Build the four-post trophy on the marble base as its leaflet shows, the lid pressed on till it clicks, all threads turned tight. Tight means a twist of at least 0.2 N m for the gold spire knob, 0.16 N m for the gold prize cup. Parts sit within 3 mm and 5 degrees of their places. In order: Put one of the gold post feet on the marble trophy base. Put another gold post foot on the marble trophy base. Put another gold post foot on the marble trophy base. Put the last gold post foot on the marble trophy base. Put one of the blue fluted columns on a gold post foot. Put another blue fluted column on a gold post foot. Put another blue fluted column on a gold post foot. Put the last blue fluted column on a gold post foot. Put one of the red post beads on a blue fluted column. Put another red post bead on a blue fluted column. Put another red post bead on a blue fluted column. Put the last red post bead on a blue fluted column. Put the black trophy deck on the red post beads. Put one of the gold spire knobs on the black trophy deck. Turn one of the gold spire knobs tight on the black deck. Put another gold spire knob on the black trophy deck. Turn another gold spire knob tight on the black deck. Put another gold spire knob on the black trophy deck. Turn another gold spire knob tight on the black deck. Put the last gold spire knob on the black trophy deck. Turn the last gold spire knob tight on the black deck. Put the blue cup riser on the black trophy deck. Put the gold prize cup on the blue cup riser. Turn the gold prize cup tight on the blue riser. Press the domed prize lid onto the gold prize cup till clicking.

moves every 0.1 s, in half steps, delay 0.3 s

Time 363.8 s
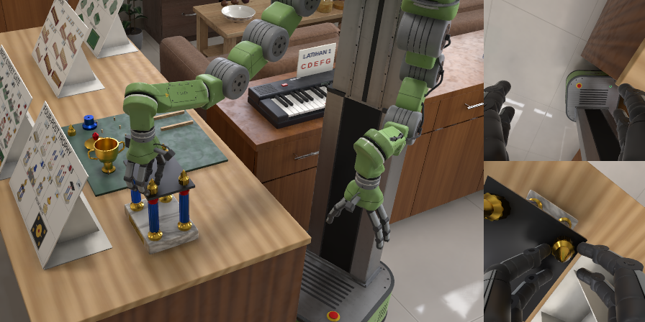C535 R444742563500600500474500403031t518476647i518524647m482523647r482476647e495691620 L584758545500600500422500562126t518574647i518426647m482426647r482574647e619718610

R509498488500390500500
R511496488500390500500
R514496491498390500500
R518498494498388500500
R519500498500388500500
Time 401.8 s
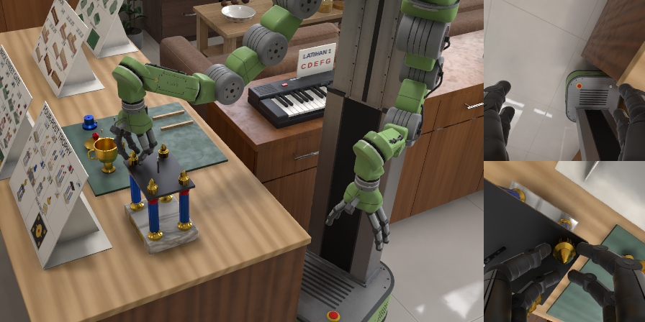C535 R434742596500600500412500547033t519475647i518524647m482516645r482484645e492706638 L584760545500600500422500562126t518574647i518426647m482426647r482574647e619719610

R488498506500408500500m500502500r500498501
R485498505500388500500
R484498500500384500500
R487496495500384502500
R488496491500384502500
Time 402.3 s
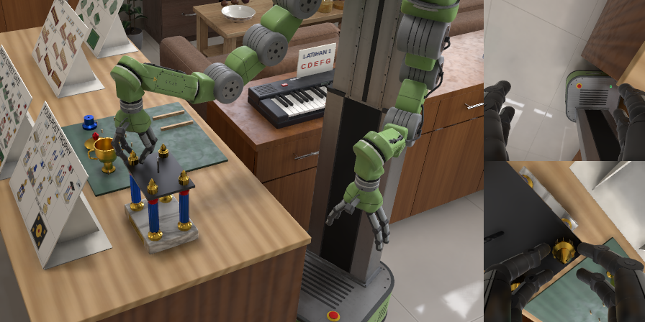C535 R431742597500600500400500502033t519476647i518524647m482523646r482476646e491704638 L584760545500600500422500562126t518574647i518426647m482426647r482574647e619719610

R490498489500384500500
R493498486500384500500
R497498485498386500500
R502496484498386500500
R506498485500384500500
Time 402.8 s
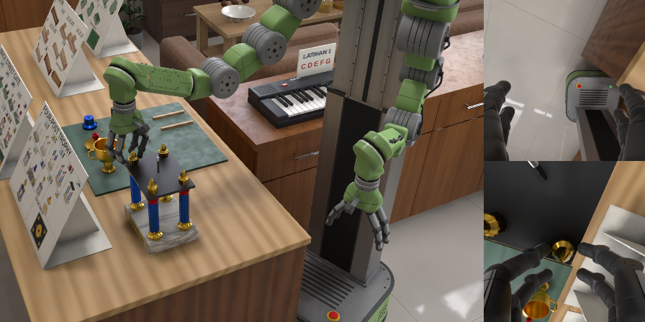C535 R427742594500600501454501411033t519476647i518524647m482523646r482476647e488699637 L584760545500600500422500562126t518574647i518426647m482426647r482574647e619719610

R508498485500384502500
R511498486500384502500
R515498489500384500500
R518498492500384500500
R520498494500384500500
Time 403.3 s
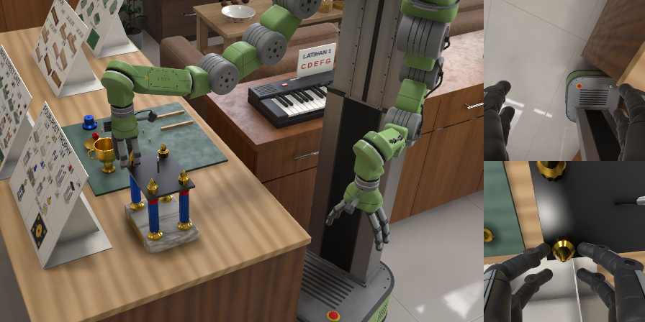C535 R428742590500600500558500419033t519476647i518524647m482523646r482476647e489695634 L583760545500600500422500562126t518574647i518426647m482426647r482574647e619719610

R521498499500384500500
R520498503500384500500
R519498508500384500500
R516498512500384500500
R513498513500384500500
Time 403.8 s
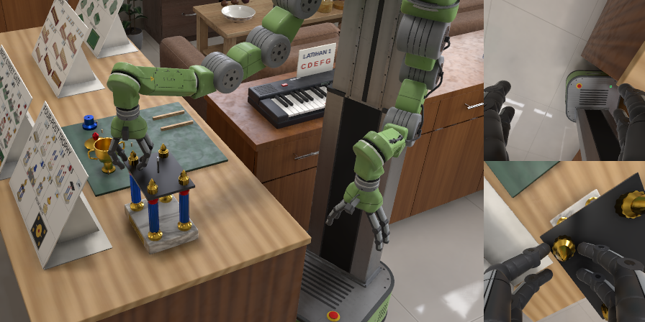C535 R432742588500600500599500516033t519476647i518524647m482523646r482476647e492694635 L584760545500600500422500562126t518574647i518426647m482426647r482574647e619719610

R513498515500386500500
R508498518500384500500
R504498519500384500500
R502498519500384500500
R498500518500384500500t500504500i500497500m500498500r500503500
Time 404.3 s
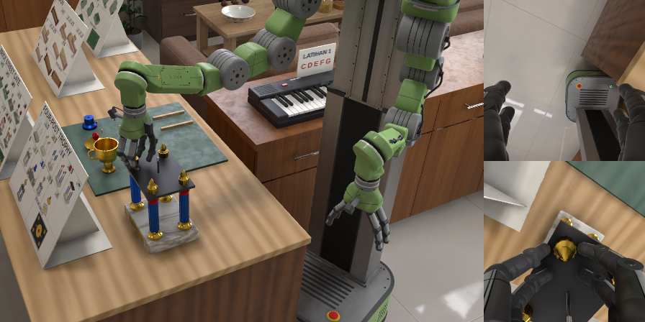C535 R436742591500600500530500595033t519476647i518524647m482523646r482476647e496692638 L584760545500600500422500562126t518574647i518426647m482426647r482574647e619719610

R494500517500384500500t500504499i500496499m500497499r500504499
R491498514500392500500t500507498i500490497m500491498r500510497e495468505 Le499502498
R494498509500434500500t500504500i500496500m500496500r500504500
R500496502500478500500t500499501i500501501m500497501r500503501
Rt499500500i500501500m500502501r500498501
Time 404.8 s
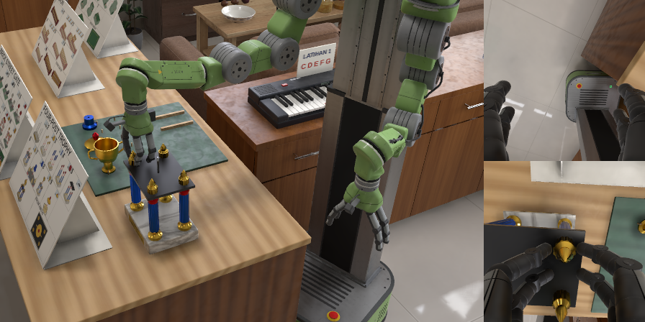C535 R435742596500600500428500570027t519479646i518522646m482522646r482479646e497687641 L584760545500600500422500562126t518574647i518426647m482426647r482574647e619720610

Rt500505498i500492497m500494498r500506498
R501498502t500513495i500482494m500485494r500515494
R502498500500508500500t500515494i500479492m500481492r500519492
R507498497500548500500t500514495i500480493m500486495r500514494
R512498491500592500500t500514495r500508497
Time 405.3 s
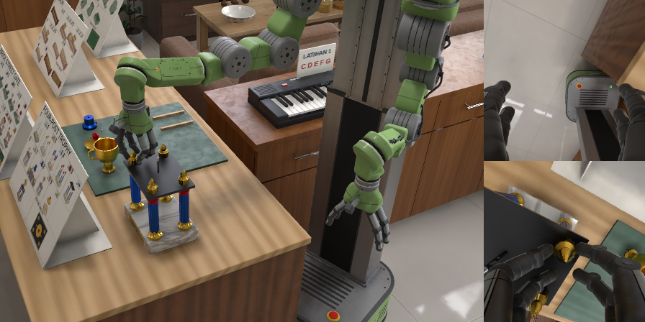C535 R434742596500600500416500555023t518481646i518520646m482516645r482485645e496686641 L584760545500600500422500562126t518574647i518426647m482426647r482574647e619720610

R511498486500614500500r500507497
R508498483500616500500m500493497
R506498483500616500500
R502498484500616500500
R497498485500616500500
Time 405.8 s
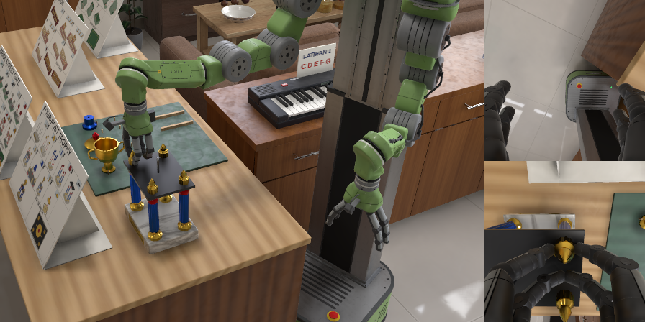C535 R436742594501600500471500596021t518482646i518519646m482506642r482494642e496690639 L584760545500600500422500562126t518574647i518426647m482426647r482574647e619720610

R495498485500616502500
R491498488500616502500
R488498491500616500500
R487498493500616500500
R486498497500616500500
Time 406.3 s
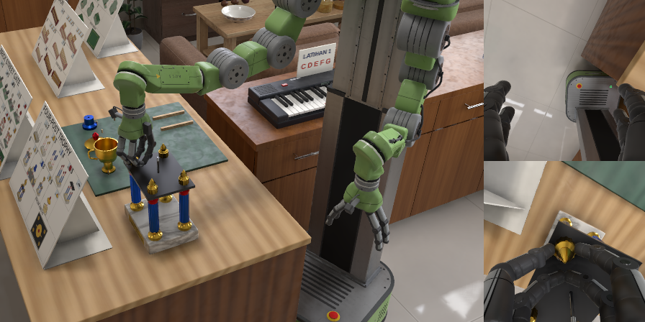C535 R434742589500600500572500569021t518482646i518519646m482506642r482494642e494693636 L583760545500600500422500562126t518574647i518426647m482426647r482574647e619720610

R485498501500616500500
R485498505500616502500
R486498507500616502500
R489498512500616500500
R491498514500616500500
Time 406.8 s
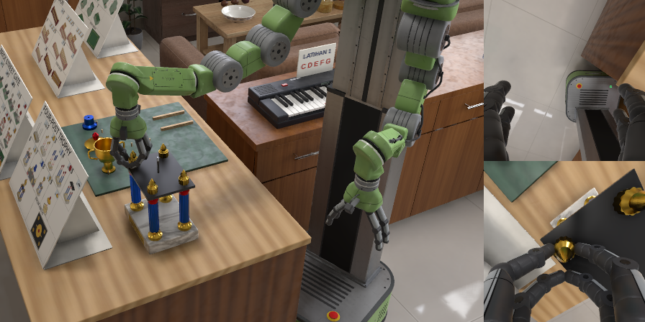C535 R430742588500600500594500466021t518482646i518519646m482506642r482494642e490694634 L583760546500600500422500562126t518574647i518426647m482426647r482574647e619720610

R494498515500616502500
R498498516500616502500
R502498519500618500500
R506498518500618500500
R509498516500616500500
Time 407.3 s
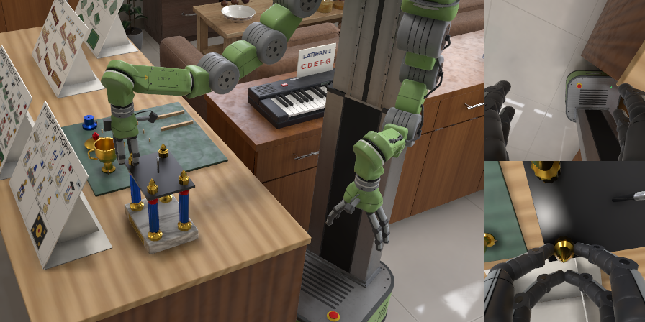C535 R427742592500600500512500401021t518481646i518518646m482506642r482494642e488697636 L584760545500600500422500562126t518574647i518426647m482426647r482574647e619720610

R513498515500616500500
R516498512500616500500
R517498508500616500500
R519498505500616500500
R520498501500616500500
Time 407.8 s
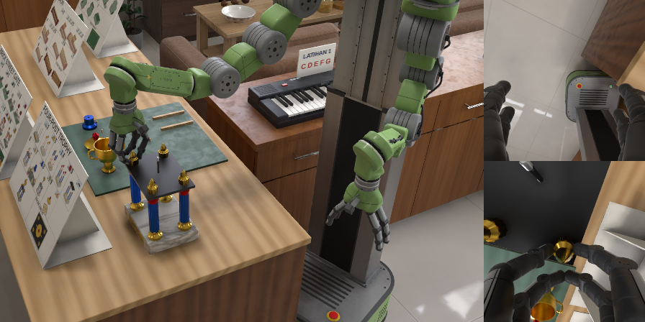C535 R429742596500600500416500445021t518481646i518518646m482506642r482494642e490702638 L584760545500600500422500562126t518574647i518426647m482426647r482574647e619720610

R519498498500608500500
R513498497500568500500
hold
hold
R501498502500500500500
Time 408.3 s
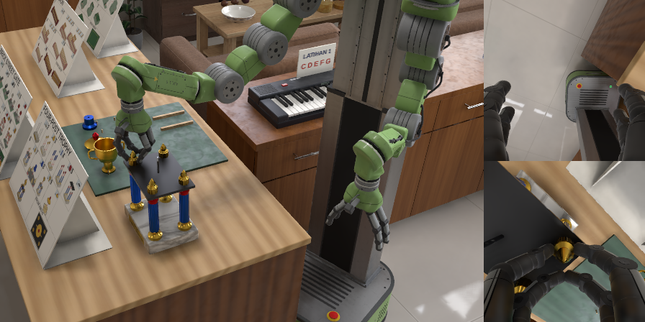C535 R433742596500600500410500544021t518481646i518518646m482506642r482494642e493706639 L583760545500600500422500562126t518574647i518426647m482426647r482574647e619720610

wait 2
Rt500511496i500485495m500495498r500506498
Rt500504498i500495498m500498499r500502499
Rt500499500i500501500m500501500r500499500
Rt500499500i500501500m500501500r500499500
Rt500498500i500502500m500502500r500498500
Rt500498500i500502500m500502500r500498500
Rt500495500i500505500m500508501r500492501
Rt500496500i500504500m500512502r500488502
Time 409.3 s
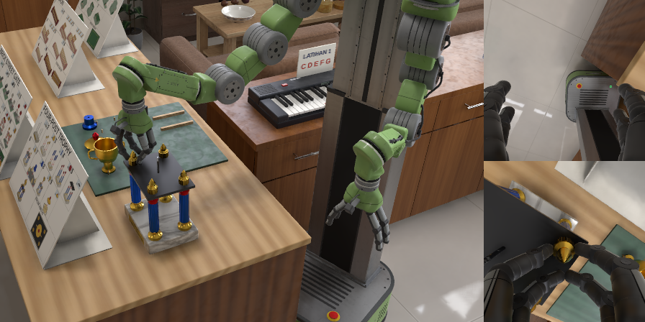C535 R433742596500600500412500548026t518479647i518520646m482508643r482492643e492706639 L584760545500600500422500562126t518574647i518426647m482426647r482574647e619720610

Rt500499500i500502500m500512503r500488503
Rm500509503r500491503
R502498500500492500500
R495498503500450500500m500503501r500497501
R488498506500408500500
R485498505500388500500
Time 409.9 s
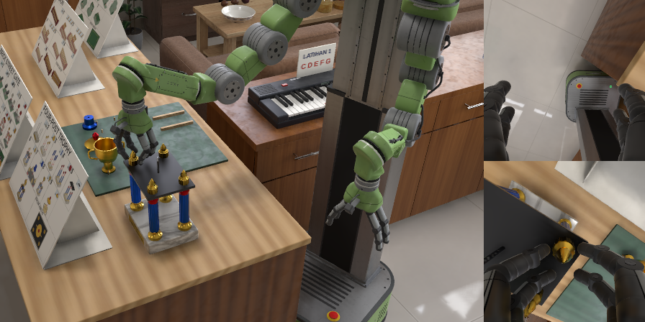C535 R433742596500600500412500547032t518476647i518524647m482521646r482479646e492706639 L584760545500600500422500562126t518574647i518426647m482426647r482574647e619720610

R486498499500384500500r500499500
R485496494500384502500
R487496493500384502500
R490496489500384500500
R493498486500384500500
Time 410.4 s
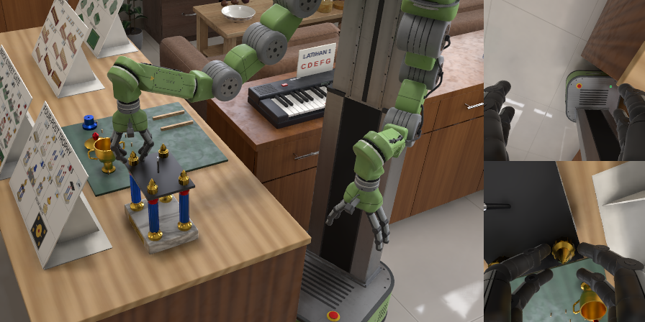C535 R430742596500600500409501459032t518476647i518524647m482523646r482477647e490702638 L583760545500600500422500562126t518574647i518426647m482426647r482574647e619720610

R497498485500384500500
R502498484500384500500
R504498482498384500500
R508498485498386500500
R511496486500386502500
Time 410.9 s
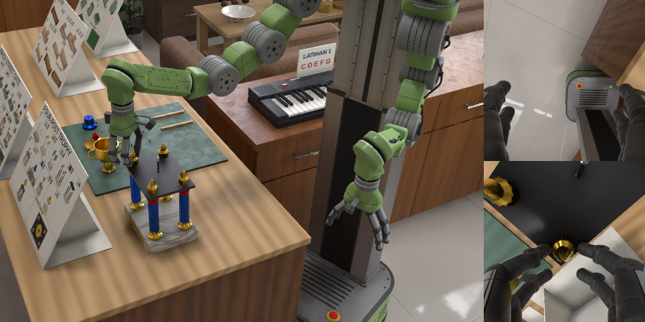C535 R427742593500600501496501400032t518476647i518524647m482523646r482476647e488697636 L583760545500600500422500562126t518574647i518426647m482426647r482574647e619720610

R515498489500384502500
R518498492500384500500
R519498496500384500500
R519498498500384500500
R520498503500384500500
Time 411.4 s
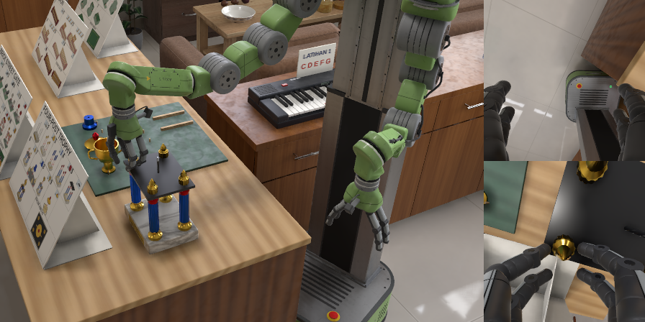C535 R429742588500600500587500452032t518476647i518524647m482523646r482476647e490695634 L584760545500600500422500562126t518574647i518426647m482426647r482574647e619720610

R519498508500384500500
R518498512500384500500
R515498514500384500500
R513500515500384500500
R508500518500384500500
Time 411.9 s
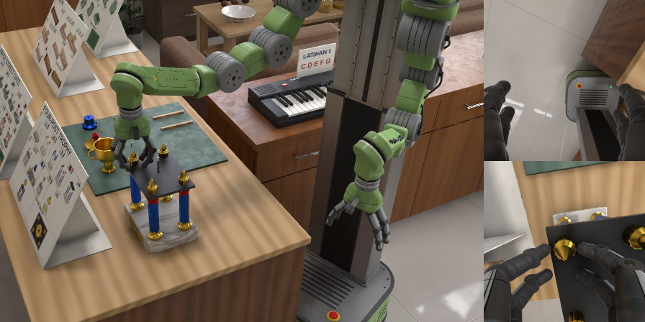C535 R434742589500600500582500557032t518476647i518524647m482523646r482476647e494694636 L584760545500600500422500562126t518574647i518426647m482426647r482574647e619720610

R504498519500384500500
R500498518500386500500
R498498518500384500500t500503500i500497500m500498500r500503500
R494498517500384500500t500503499i500496499m500497499r500504499
R491498514500392500500t500507498i500491497m500491497r500510497
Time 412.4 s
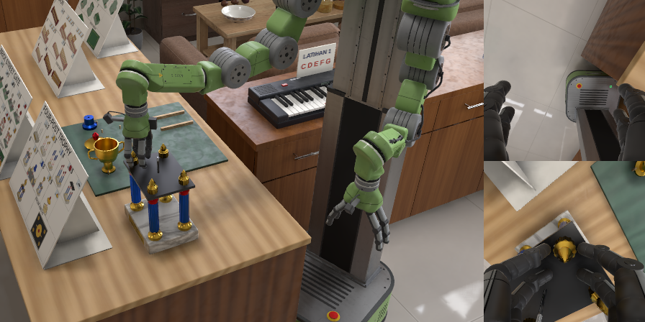C535 R436742593500600500486500599032t518476647i518524647m482523646r482476647e497691640 L584760545500600500422500562126t518574647i518426647m482426647r482574647e619720610

R494498509500432500500t500504500i500496500m500496500r500504500
Rt500498501i500502501r500503501
Rm500499502r500501502
Rt500503499i500495499m500497499r500503499
Rt500511497i500486496m500489496r500511496
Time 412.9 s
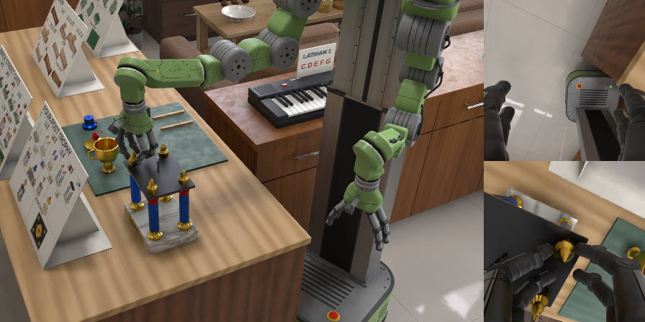C535 R434742596500600500416500555025t518480646i518520646m482518645r482483645e496688641 L583760545500600500422500562126t518574647i518426647m482426647r482574647e619720610

R502498500t500516494i500479492m500483492r500518492
Rm500485494
R502498500500508500500t500515495i500480492m500490496
R507496496500548500500e503496497 Le499502498
R512496491500592500500
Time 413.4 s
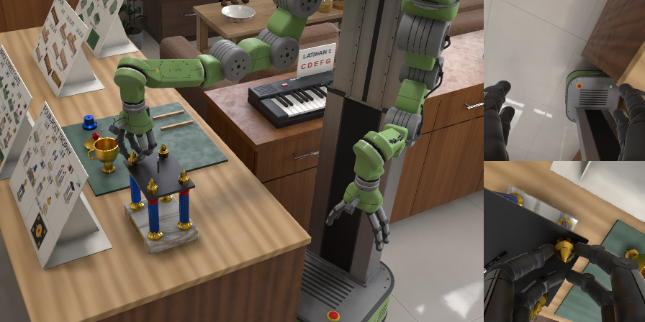C535 R434742596500600500417500555022t518481646i518519646m482507642r482495642e496688641 L584760545500600500422500562126t518574647i518426647m482426647r482574647e619720610

R511498486500612500500
R508498485500616500500
R506498483500618500500
R502498484500618500500
R497498485500616500500
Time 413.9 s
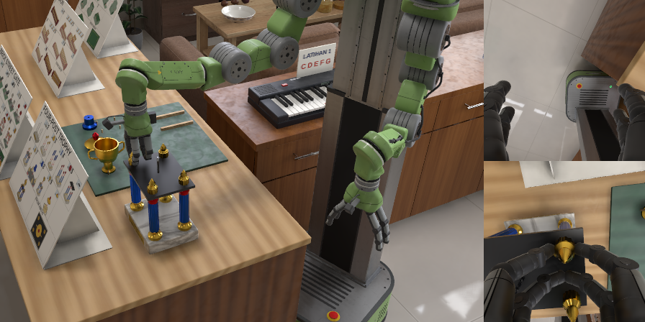C535 R436742593501600500481500598021t518482647i518519646m482506642r482495642e497690640 L584760545500600500422500562126t518574647i518426647m482426647r482574647e619720610

R493498486502616500500
R491498488502616500500
R488498489500616502500
R487498493500616502500
R486498497500616500500
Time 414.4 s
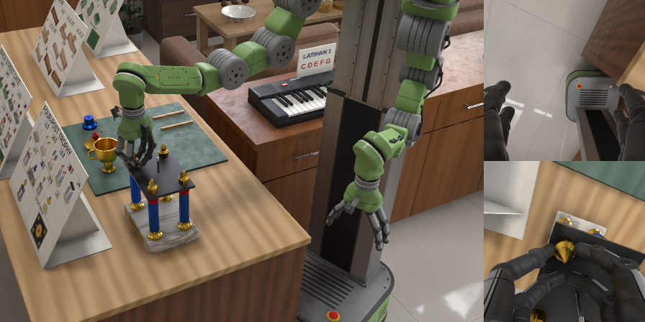C535 R434742589501600501580499560021t518482646i518519646m482506642r482495642e493693636 L584760545500600500422500562126t518574647i518426647m482426647r482574647e619720610

R485498501500616500500t500513495m500494498
R486498505500616502500
R488498509500616502500i500481493r500506498
R489498512498616500500
R491498514498616500500
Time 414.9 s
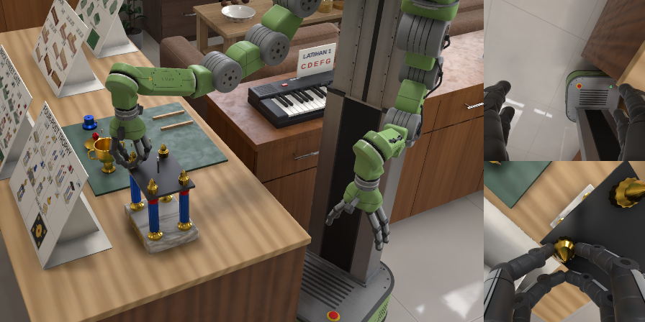C535 R429742589500600501590500456021t518482647i518519646m482507642r482495642e490694634 L583760545500600500422500562126t518574647i518426647m482426647r482574647e619720610

R494498515500616500500t500512495i500482493r500506497
R498498516500616500500i500483494m500495498r500505498
R502498517500618500500
R506498518500616500500t500514494r500506497
R510498517500616500500t500515494i500482493m500493497r500507496
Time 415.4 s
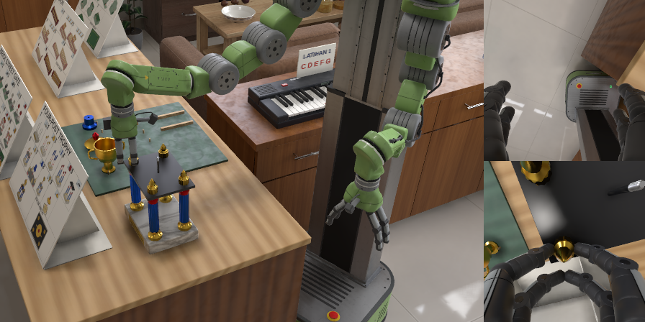C535 R427742592500600500501500400021t518481647i518518646m482506643r482494643e488697636 L584760546500600500422500562126t518574647i518426647m482426647r482574647e619720610

R513498515500616500500
R516498512500616500500r500508496
R519498508500618500500t500515494
R519498505500618500500
R520498501500616500500i500481492
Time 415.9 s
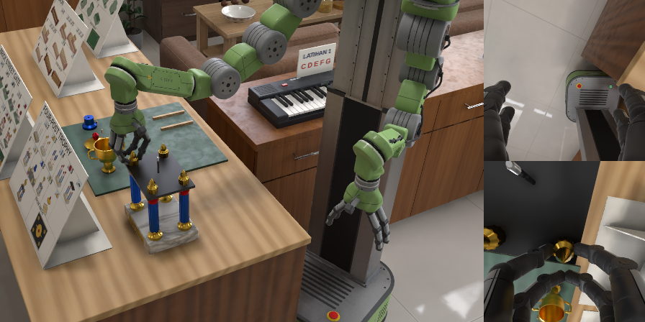C535 R429742596500600500411500454021t518481647i518518646m482506643r482494642e490702638 L584760545500600500422500562126t518574647i518426647m482426647r482574647e619720610

R519498498500608500500
R513498497500568500500
hold
hold
hold
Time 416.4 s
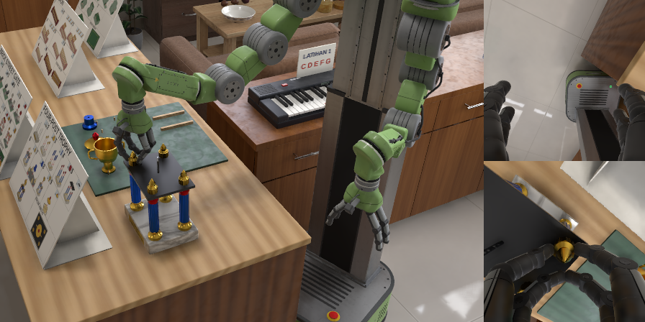C535 R434742596500600500412500547021t518481646i518518646m482506643r482494642e493706639 L583760545500600500422500562126t518574647i518426647m482426647r482574647e619720610

Rt500507498i500490497m500496499r500504499
Rt500501500i500499500m500499500r500501500
Rt500499500i500501500m500501500r500499500
Rt500498500i500501500m500502500r500499500
R501498502t500498500i500501500m500502500r500498500
Rt500497500i500502500m500503500r500497500
Rt500496500i500505500m500510502r500489502
Ri500503500m500512503r500487503
Rt500499500m500511503r500488503
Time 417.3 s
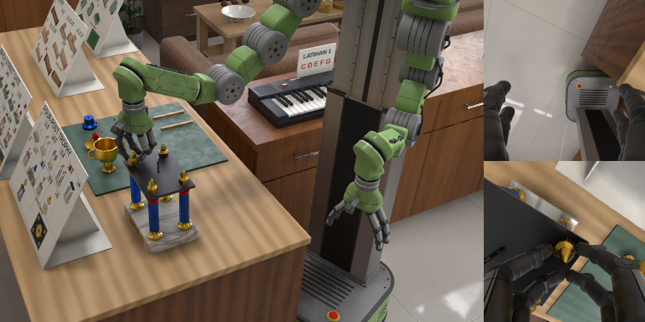C535 R434742596500600500412500547027t518478647i518521647m482509643r482492643e493706639 L584760545500600500422500562126t518574647i518426647m482426647r482574647e619720610

Rm500507502r500492502
R500498502500474500500m500504501
R491498504500428500500m500503500
R486498505500398500500m500502500
R485498503500388500500r500499500
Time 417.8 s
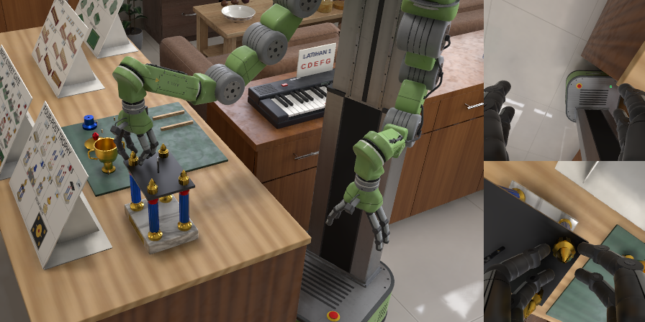C535 R433742596500600500408500540033t518476647i518524647m482522647r482477647e492706639 L584760545500600500422500562126t518574647i518426647m482426647r482574647e619720610

R484498498500386500500
R487496495500386502500
R490496491500386502500
R493498488500386500500
R495498485500386500500
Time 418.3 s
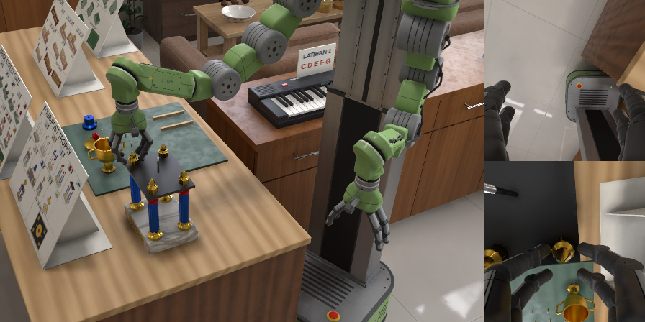C535 R429742596500600500419500442033t518476647i518524647m482524646r482476647e490702638 L583760545500600500422500562126t518574647i518426647m482426647r482574647e619720610

R498498483500388500500
R502498484500388500500
R506496485498386500500
R509498486498386500500
R513498487500386502500
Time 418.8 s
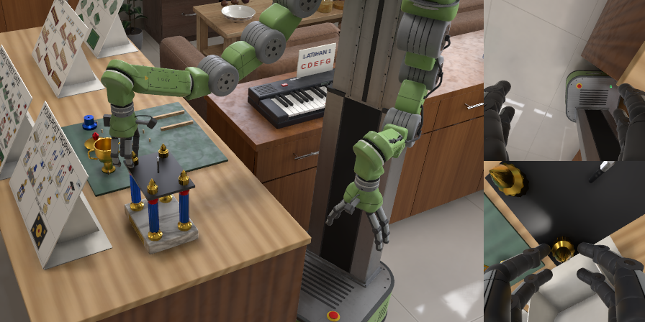C535 R427742592500600501514500401033t518476647i518524647m482524646r482476647e488697635 L583760545500600500422500562126t518574647i518426647m482426647r482574647e619720610

R514498491500386502500
R518498494500386500500
R519498496500386500500
R519498498500386500500
R520498503500386500500
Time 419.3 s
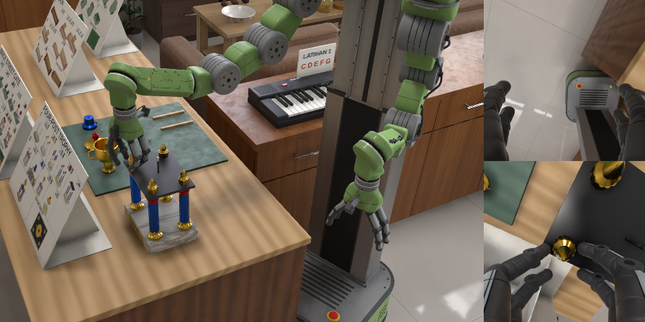C535 R430742588500600500594500466033t518476647i518524647m482524646r482476647e490695634 L584760545500600500422500562126t518574647i518426647m482426647r482574647e619720610

R519498508500386500500
R516498512500388500500
R515498514500386500500
R512498517500386500500
R508498518500386500500
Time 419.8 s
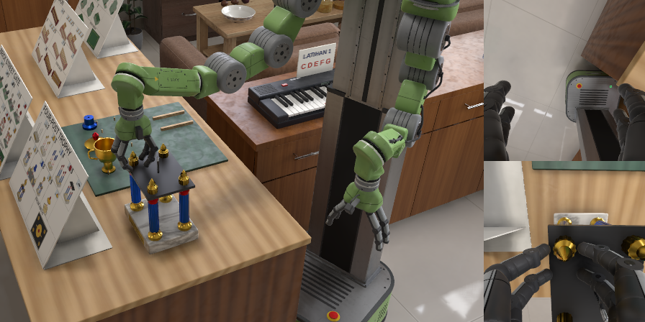C535 R434742589500600500574500567033t518476647i518524647m482524646r482476647e494695636 L584760545500600500422500562126t518574647i518426647m482426647r482574647e619720610

R504498517500386500500
R500500518500386500500
R495500519500386500500t500501500i500498500m500499500r500501500
R492498517500386500500t500508498i500489497m500489497r500511497
R493498511500412500500t500503500i500497500m500498500r500502500
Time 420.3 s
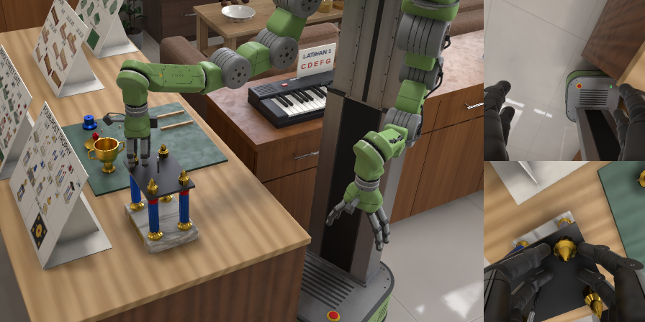C535 R436742593500600500474500597033t518476647i518524647m482524646r482476647e497692640 L584760545500600500422500562126t518574647i518426647m482426647r482574647e619720610

R499498506500458500500t500505500i500495500m500496500r500504500
Rt500498500i500501500m500498501r500502501
Rt500499500m500497501
R502498500i500501500m500496501r500504501
Rm500496500r500504500
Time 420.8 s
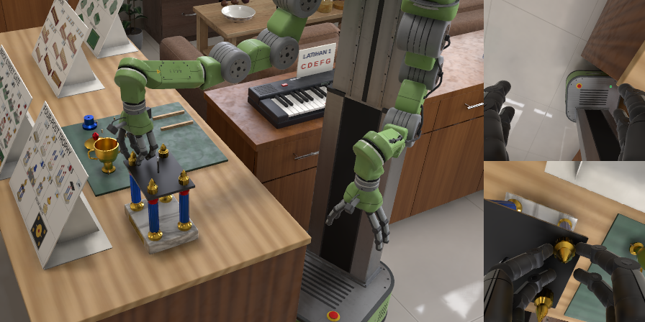C535 R434742596500600500423500563025t518480647i518521647m482518646r482482646e496690641 L583760545500600500422500562126t518574647i518426647m482426647r482574647e619720610

Rm500495500r500505500
Rm500494500r500506500
Rm500495500r500505500
Rm500495500r500505500
Rm500494500r500506500
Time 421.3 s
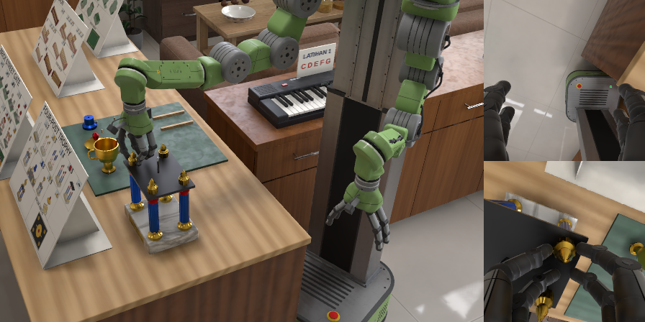C535 R434742596500600500423500564028t518479646i518522647m482512647r482488647e496690641 L584760545500600500422500562126t518574647i518426647m482426647r482574647e619720610

Rt500501500i500498500m500496500r500504500
Rt500512496i500483494m500485492r500515492
Rt500522491i500469486m500472482r500528482
Rt500527487i500462479m500465474r500535474
Rm500466476r500534476
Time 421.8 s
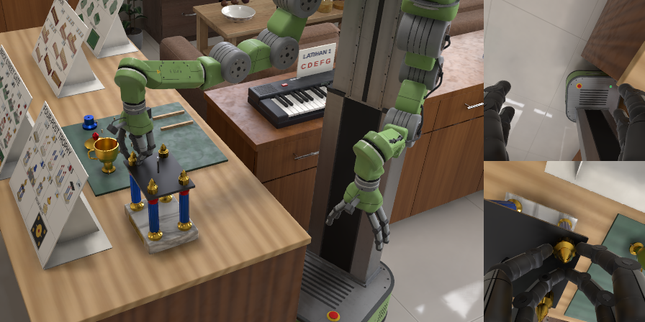C535 R434742596500600500423500564024t518481646i518520647m482506647r482494647e496690641 L584760545500600500422500562126t518574647i518426647m482426647r482574647e619720610

Ri500463480
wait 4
R503496503
hold
hold
R509496498500546500500e501496496 Le499502498
